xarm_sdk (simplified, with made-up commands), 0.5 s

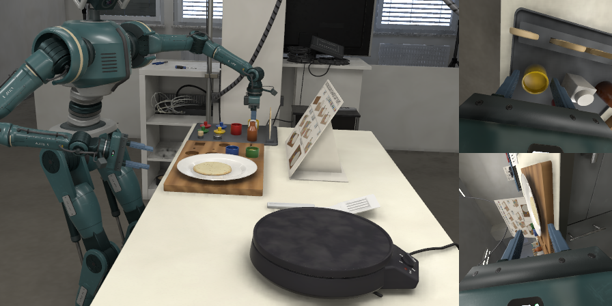R 362 -197 921, 83 51 -24, -20 -12 -97, 50. L 442 523 888, 0 0 -100, 34 -94 0, 63. Base. Camera 1208 -1494 1432, -38 87 -30, 91 41 3
right.set_servo_cartesian([361.8, -196.8, 921.0, -103.6, 0.3, -58.3])
right.set_gripper_position(386)
left.set_servo_cartesian([441.8, 523.1, 887.6, -179.7, 0.0, 19.6])
left.set_gripper_position(490)
base.move(0.0, 0.0, 0.0)

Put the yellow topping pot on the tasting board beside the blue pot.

right.set_servo_cartesian([361.9, -196.9, 920.7, -103.6, 0.3, -58.3])
left.set_servo_cartesian([441.9, 523.1, 887.4, -179.9, -0.4, 19.4])
left.set_gripper_position(60)
base.move(0.0, -0.1, 0.0)
